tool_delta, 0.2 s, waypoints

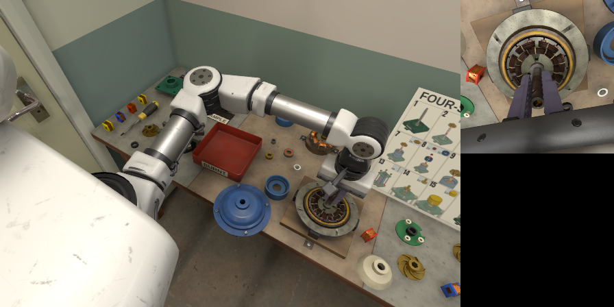R 262 593 340, 0 100 0, -84 0 54, 14. Base. Camera 1499, 0 77 63, 100 1 0

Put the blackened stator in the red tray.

R499501493499500500486 B500500500
